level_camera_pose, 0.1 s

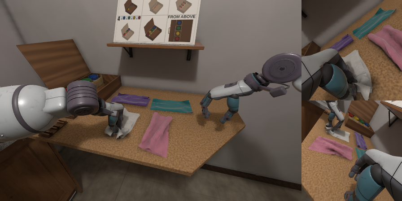R 269 319 394, 0 100 0, -80 0 60, 40, tips 21 28 153, 30 88 155, 6 88 154. L -158 404 417, -2 100 1, -25 0 -97, 0, tips 20 -43 154, 30 -61 154, 6 -59 154. Base. Head 10 32. Camera 1326, 0 52 85, 100 0 0
R567580348500600500420500560040t500500500i500500500m500500500 L461601354498600501475500403000t500500500i500500500m500500500 B500500500 E500500

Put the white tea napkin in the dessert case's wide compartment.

L461600355498600501475500403000t502482494i499510496m500503498 E499500
